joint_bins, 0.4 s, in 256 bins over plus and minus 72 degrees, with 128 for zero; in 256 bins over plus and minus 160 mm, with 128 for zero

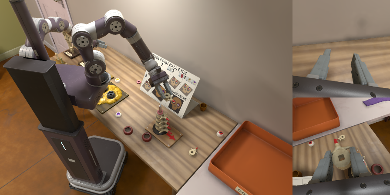R joints 61 -9 71 93 -89 49 -32, 74 -567 268, -54 -60 -59, -75 66 1, 37. L joints 1 49 51 41 94 39 49, 644 61 150, 53 -62 -59, -76 -65 0, 46. Torso joints 789. Base. Camera -739 -715 1093, 67 22 -71, 26 -96 -5

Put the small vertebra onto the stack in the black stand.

136 117 136 138 115 125 137 88 128 129 128 128 128 128 128 125 128 128 128 128
